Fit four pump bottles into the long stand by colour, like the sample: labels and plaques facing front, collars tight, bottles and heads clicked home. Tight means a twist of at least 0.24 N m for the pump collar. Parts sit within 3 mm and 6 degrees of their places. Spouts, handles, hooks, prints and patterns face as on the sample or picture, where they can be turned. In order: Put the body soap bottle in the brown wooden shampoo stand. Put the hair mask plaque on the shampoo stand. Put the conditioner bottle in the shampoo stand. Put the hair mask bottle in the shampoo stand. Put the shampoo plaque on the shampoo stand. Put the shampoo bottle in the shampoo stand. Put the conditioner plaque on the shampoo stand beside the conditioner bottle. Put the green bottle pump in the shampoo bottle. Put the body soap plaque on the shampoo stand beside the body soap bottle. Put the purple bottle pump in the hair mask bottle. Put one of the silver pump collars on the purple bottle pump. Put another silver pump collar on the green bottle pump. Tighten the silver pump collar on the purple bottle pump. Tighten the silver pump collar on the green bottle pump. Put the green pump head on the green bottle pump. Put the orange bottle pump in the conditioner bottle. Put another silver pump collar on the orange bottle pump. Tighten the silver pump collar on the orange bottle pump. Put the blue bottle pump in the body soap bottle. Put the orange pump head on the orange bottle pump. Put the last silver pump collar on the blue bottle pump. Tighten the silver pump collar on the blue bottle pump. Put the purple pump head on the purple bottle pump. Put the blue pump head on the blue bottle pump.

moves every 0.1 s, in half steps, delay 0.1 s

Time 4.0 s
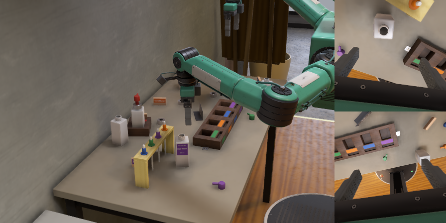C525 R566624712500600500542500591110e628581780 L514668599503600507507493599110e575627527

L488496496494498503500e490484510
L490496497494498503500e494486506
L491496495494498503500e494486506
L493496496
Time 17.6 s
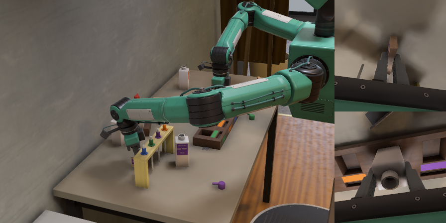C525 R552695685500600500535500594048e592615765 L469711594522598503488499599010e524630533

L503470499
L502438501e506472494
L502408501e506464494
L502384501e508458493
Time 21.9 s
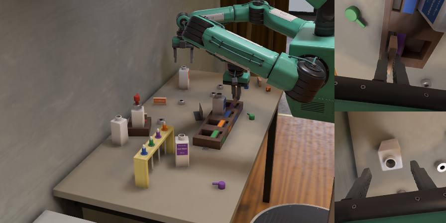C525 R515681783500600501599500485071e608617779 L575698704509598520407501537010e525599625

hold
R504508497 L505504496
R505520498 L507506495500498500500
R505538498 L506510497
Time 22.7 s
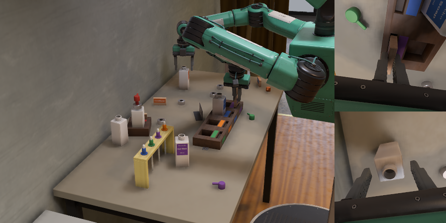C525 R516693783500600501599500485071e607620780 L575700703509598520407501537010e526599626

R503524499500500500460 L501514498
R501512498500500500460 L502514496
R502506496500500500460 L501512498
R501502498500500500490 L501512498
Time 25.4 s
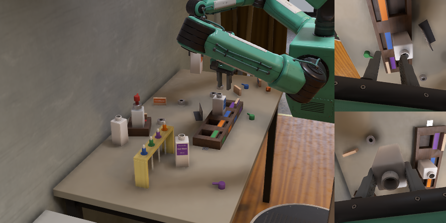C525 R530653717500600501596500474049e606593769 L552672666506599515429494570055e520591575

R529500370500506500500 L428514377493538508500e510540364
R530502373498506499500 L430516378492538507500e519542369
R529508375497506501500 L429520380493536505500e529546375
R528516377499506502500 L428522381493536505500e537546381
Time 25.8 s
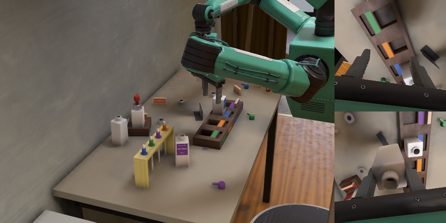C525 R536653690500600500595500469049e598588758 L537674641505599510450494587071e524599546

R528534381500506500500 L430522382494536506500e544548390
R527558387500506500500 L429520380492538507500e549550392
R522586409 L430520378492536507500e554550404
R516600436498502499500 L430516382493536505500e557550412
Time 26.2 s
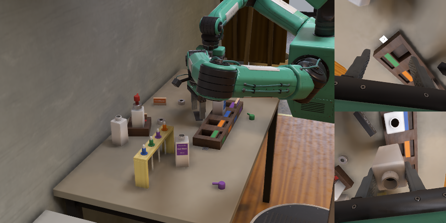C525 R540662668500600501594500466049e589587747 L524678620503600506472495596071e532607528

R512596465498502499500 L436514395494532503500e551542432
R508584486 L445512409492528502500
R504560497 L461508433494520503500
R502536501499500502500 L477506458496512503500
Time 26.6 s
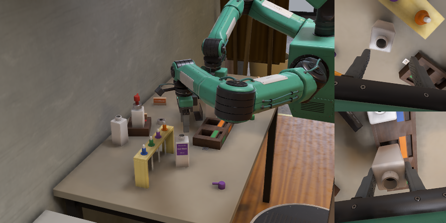C525 R542681661501600500594499465049e581595740 L510680599501600502494498600071e542616513

R502516501 L492504482497506501500
L498502495
hold
hold
hold
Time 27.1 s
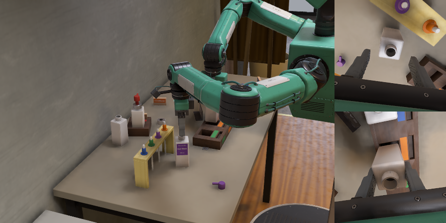C525 R542684661500600500594500465049e580597740 L508680595500600501498499600071e545619510

R503500504
L503500504
R503500504
R504500502
hold
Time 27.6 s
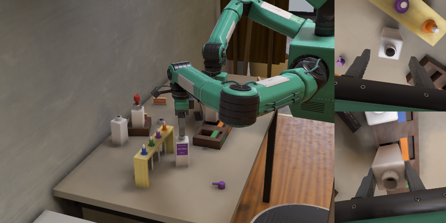C525 R542684662500600500594500465049e580597740 L508680596500600501498499600071e545618510

hold
R504506500 L504510502
R504510500 L504520502
R504514500 L504538500
R503514499 L504552500
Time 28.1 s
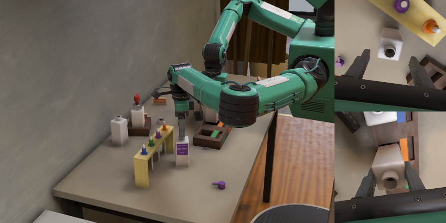C525 R542686662500600500594500465049e580598740 L508683596500600501498499600071e544619510

R502516501 L503558499
R502518501 L502554501
R504522502 L502540501
R504526502 L502524501499502502460
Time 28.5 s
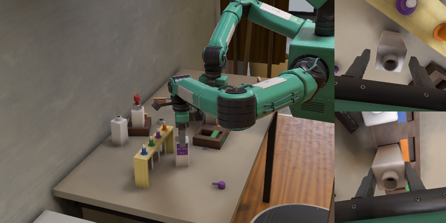C525 R542689662500600500594500465049e579600740 L509694596501600501498499600071e543622511

R502528501 L502512501499502502460
R502528501 L504506502500500500460
R502528501 L504504502500500500490
R503528499 L502504501500500500490
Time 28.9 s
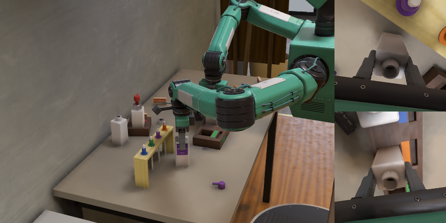C525 R542694662500600500594500465049e578603740 L509696596500600501498499600049e543622511

R502536501 L502504501500500500490
R504550502
R504552502
hold
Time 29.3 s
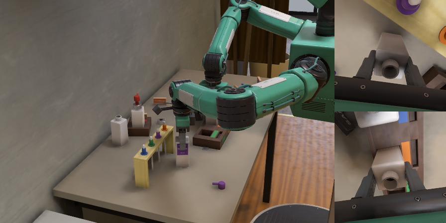C525 R542695662500600500594500465049e577604740 L509696596499600501498499600049e542622512

L500504500
hold
R504550502
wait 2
R504528502
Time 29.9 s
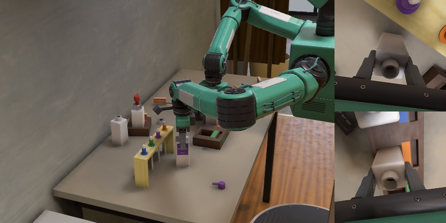C525 R542695662499600500594500465049e577604740 L509696596499600501498499600049e543622512

R504508502
R504502500
R504498500
R504496500
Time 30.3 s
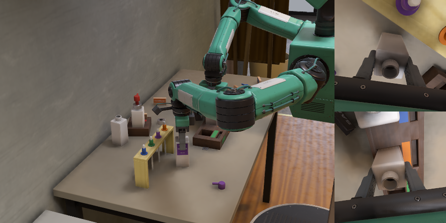C525 R542695662499600500594500465049e578604740 L509696596500600501498499600049e543622511

hold
hold
R504496500501500498518
hold
hold
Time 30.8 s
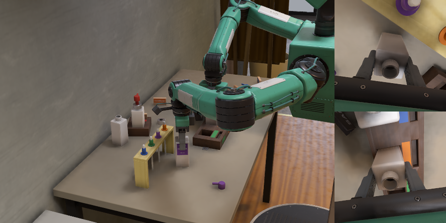C525 R543695661500600500594500465054e578603740 L509696596500600501499499600049e543622511

R501498503 L502504501500500500500
L502496501
L502484501
L508458511500496500500
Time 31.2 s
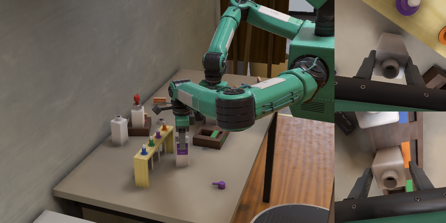C525 R542694662500600500594500465067e578603740 L509696596500600501499499600049e543622511

L514430528500492500500
R502496501 L523408549500486500500
R502488501 L532396567500482500500
R504470505 L539396580500478500500
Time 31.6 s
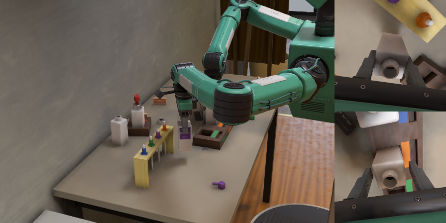C525 R542693662500600500594500465067e578603740 L513677605500600501489499599049e539616516

R508448514500498500500e520466513 L542402586500474500500e462432566
R513430530500494500500 L546410595500472500500e463424578
R523422549500490500500 L551418603500470500500e462424591
R532434572500486500500 L554440611500468500500e464430601
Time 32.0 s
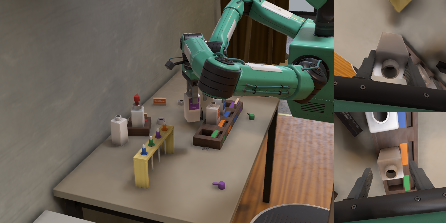C525 R544682666500600500595500468067e582597743 L521660621500600500472500596049e533605527

R538452593500480500500 L555462616500466500500e465434611
R546478604500478500500 L554484618502466501500e471442616
R547500607500478500500 L556494619502466501500e477448622
R548518608500478500467 L557500617502464501500e486454627
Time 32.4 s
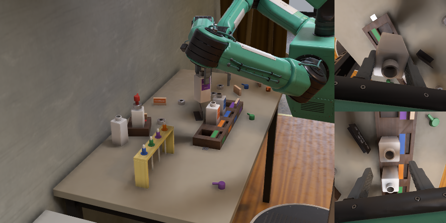C525 R552673686500600500598500481067e596592760 L532652646500600500450500586049e526590550

R546526609500476500500 L555502616503464499500e494460629
R547534610501476498500 L554502618503466499500e502464631
R547542607501478498500 L554502618502466501500e509468630
R545550606500478500500 L555504616502464501500e518474630
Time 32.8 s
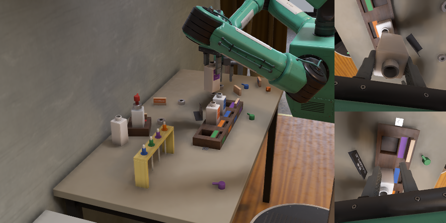C525 R562679709500600500600500498034e614598778 L544652670501600500429501571049e525581578

R545556606502478501500 L555506616502464501500e526480628
R546558604502478501500 L554518614502466501500e530492625
R544556603500478500500 L550538609502468501500e531504624
R544550603500476500500 L543568594500472500500e524522611
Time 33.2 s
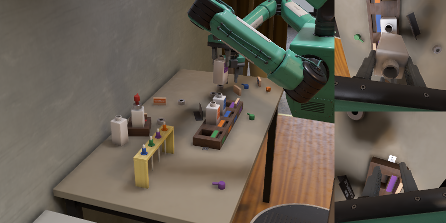C525 R572691734500600500599500517034e640611792 L557656698501600499412501548049e532577612

R546546604503476499500 L532598572503478499500e514538596
R542538595503480499500 L520610543503486499500e503546570
R534528580502482501500 L508602518
R525520559500486500500 L501580503
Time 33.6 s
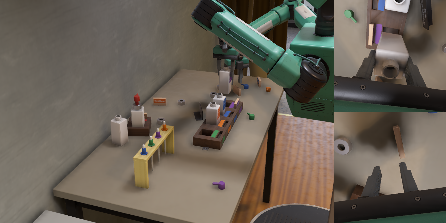C525 R580699752500600500595500530034e655617796 L562674709501600499407502538049e534583626

R516512538501492498500 L499552497
R508508518 L498528495
L500512496
hold
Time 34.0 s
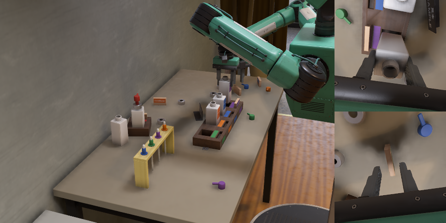C525 R583701760501600500594500535034e664620797 L562684709501600500407501538049e533589630

R502500496
hold
R501500498
hold
R497500496 L498500495
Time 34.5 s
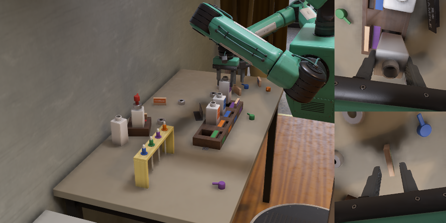C525 R583701760501600500594499535034e664620797 L562684709501600500407501538049e532589630

hold
hold
hold
R504510497500498500500 L502506496
R504522497 L504512497
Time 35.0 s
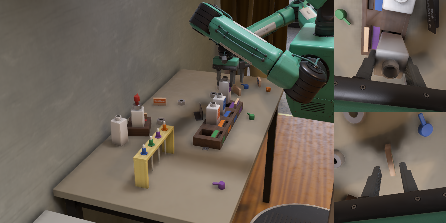C525 R583701760501600500594499535034e663620797 L562684708501600500407501538049e532589629

R502538496 L504516497
R501548498 L501516498
R501542498 L499516497
R501526498501500503466e497518501 L501516498
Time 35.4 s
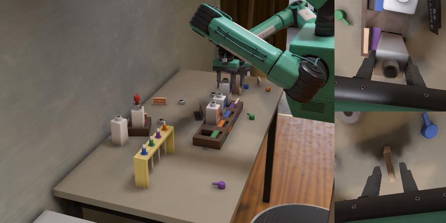C525 R583708760501600500593499536034e662622797 L562687708501600500408501538049e532590630

R501512498e500516500 L502520496
R501506498 L501526498
L501528498
L501528498
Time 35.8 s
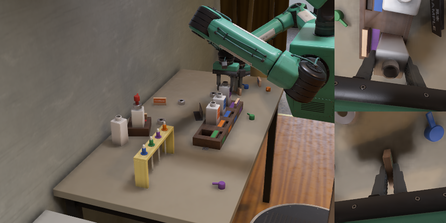C525 R583712760500600500593500536010e662625797 L562691708501600500407501538049e532593632

L501528498
L501528498
L501538498
L499552497
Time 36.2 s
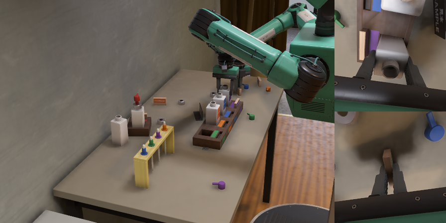C525 R583712759500600500593500536010e661625797 L562694708501600500407501538049e531595633

L500554496e502520517
L500552496497500501500e504518518
hold
hold
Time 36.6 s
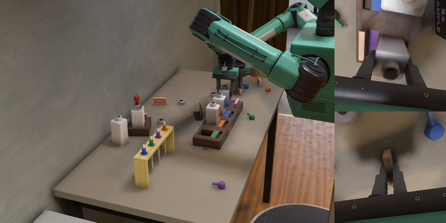C525 R583712759500600500593500536010e661625797 L562695709502600501407501537049e531595633

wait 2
R498504504
hold
R498504504
hold
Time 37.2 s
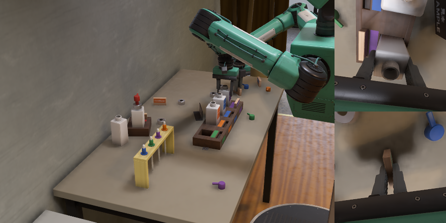C525 R583712759500600500593500536010e661625797 L562695709502600501407501537049e531595633

hold
L500528496
L500510496
L500504496
L500500496
hold
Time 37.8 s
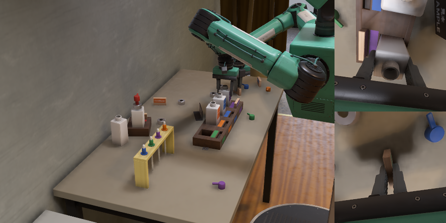C525 R583712760500600500593500536010e662625797 L562695709502600501407501537049e531595633

hold
L499500497497500501518
hold
hold
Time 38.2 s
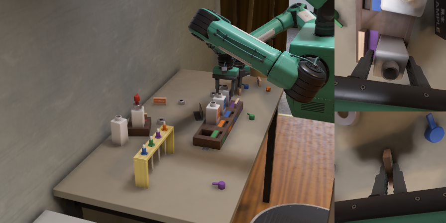C525 R583712760500600500593500536010e662625797 L562695708501600501407501537067e531595633

hold
hold
hold
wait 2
R501498498 L502496496
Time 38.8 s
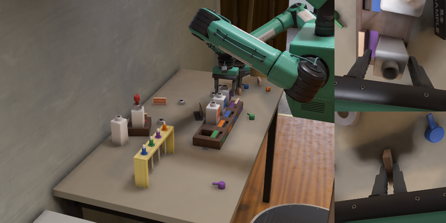C525 R583712760500600500593500536010e662625797 L562695708501600500407501537067e532595633

R502484496 L502484496
R497458485500502500500 L501464498
R492428468500504500500 L499440497500498500500
R486408447501508498500 L486418488500488500500
